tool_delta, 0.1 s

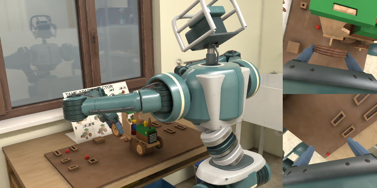R 198 476 1479, -1 100 0, -10 0 99, 102. L -147 506 1304, 33 90 27, 59 2 -81, 88. Base. Camera 640, -1 25 97, 100 4 0

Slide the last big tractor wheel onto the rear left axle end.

R500500500 L482501538499500499490 B500500500
